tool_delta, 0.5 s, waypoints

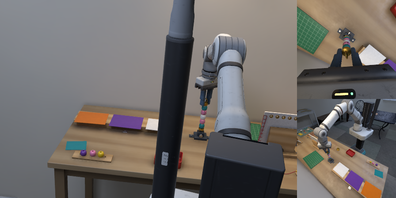R 299 607 1411, 0 100 1, -82 1 -57, 24. Camera 1588, 3 40 92, 100 -7 0

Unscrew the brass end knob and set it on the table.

R501500496500501369476
